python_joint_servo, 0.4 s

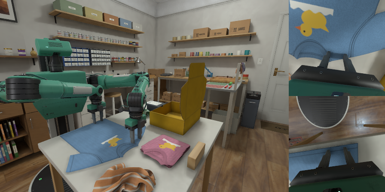R joints 100 -7 -98 111 -84 79 -73, 317 153 17, 0 0 -100, -18 98 0, 42. L joints 98 37 -103 87 97 -82 59, 656 210 15, -1 0 -100, -17 99 0, 42. Torso joints 473. Base. Camera 1152 -174 401, -72 64 -25, 66 75 0
right.servo_j([1.746, -0.127, -1.703, 1.939, -1.469, 1.371, -1.279])
right.gripper.move(0.042)
left.servo_j([1.707, 0.642, -1.796, 1.523, 1.693, -1.437, 1.030])
left.gripper.move(0.042)
torso.move(0.473)
base.move(0.000, 0.000, 0.000)

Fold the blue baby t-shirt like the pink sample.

right.servo_j([1.740, -0.128, -1.712, 1.938, -1.477, 1.366, -1.279])
left.servo_j([1.701, 0.642, -1.797, 1.521, 1.689, -1.433, 1.028])
